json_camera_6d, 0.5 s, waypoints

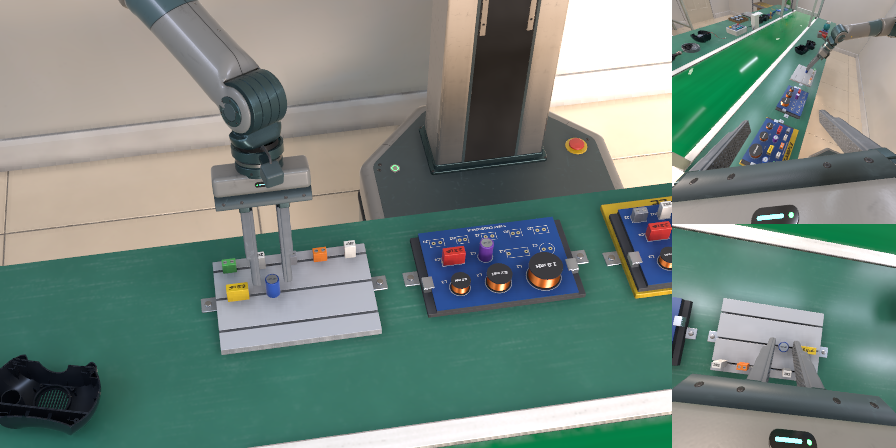R -90 68 1561, 7 87 49, -99 12 -8, 32. L 593 -197 1434, -75 61 26, -55 -79 29, 128. Base. Camera 1306, -2 -63 -77
{"right": {"position": [-0.090, 0.068, 1.561], "rotation": [0.133, 0.484, -0.865, -0.989, 0.123, -0.084], "gripper": 0.032}, "left": {"position": [0.593, -0.197, 1.434], "rotation": [-0.381, -0.070, -0.922, -0.546, -0.787, 0.285], "gripper": 0.128}, "base": [0.000, 0.000, 0.000]}

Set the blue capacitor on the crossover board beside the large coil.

{"right": {"position": [-0.089, 0.083, 1.579], "rotation": [0.132, 0.483, -0.865, -0.989, 0.122, -0.083], "gripper": 0.032}, "left": {"position": [0.593, -0.196, 1.433], "rotation": [-0.380, -0.071, -0.922, -0.546, -0.787, 0.286], "gripper": 0.128}, "base": [0.000, 0.000, 0.000]}
